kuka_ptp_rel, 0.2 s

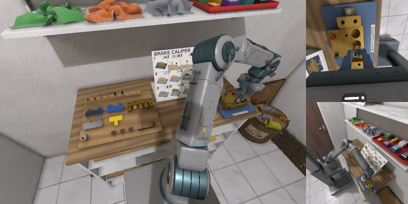R joints 24 43 -55 88 36 69 5, 348 -473 97, 0 1 -100, -100 0 0, 24. Torso joints 462. Base. Head -15 49. Camera -1 128 611, 64 -17 -75, -26 -96 0

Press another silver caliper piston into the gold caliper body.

PTP_REL {A1 1.00, A2 0.84, A3 0.64, A4 -0.39, A5 0.69, A6 -0.75, A7 -0.43}
GRIP(1.2)
